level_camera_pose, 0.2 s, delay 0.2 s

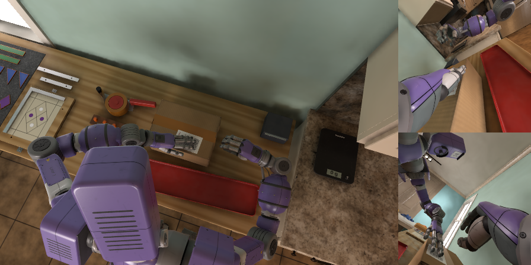R 106 984 296, -83 44 35, -41 -90 17, 18, tips 15 30 124, 21 63 125, 4 63 125, -13 64 121. L -117 1107 324, 15 99 2, -98 16 -8, 30, tips 56 -103 74, 27 -144 97, -3 -153 102, -18 -143 100. Base. Camera 1219, 1 94 34, 100 -1 0
R527746324417544535459410517018t500500500i500500500m500500500r500500500 L471777331515599502402516492030t500500500i500500500m500500500r500500500 B500500500

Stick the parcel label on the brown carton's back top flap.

Ri500499500m500499500r500499500 L457779333510599501401510494016t500500501m513511511r501499496
